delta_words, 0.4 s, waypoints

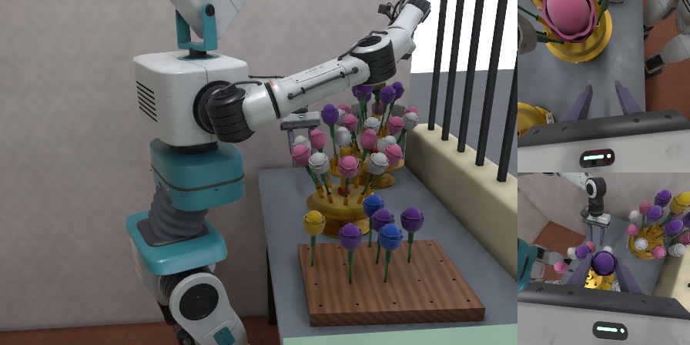R 294 276 1380, -35 80 49, 91 16 39, 53. L 136 562 1518, 8 91 -41, -98 1 -19, 54. Base. Camera 704, -1 36 93, 100 3 0

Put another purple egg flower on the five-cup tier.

R left 8 down 49 away 9 tipaway 0 close 4 L right 0 B500500500
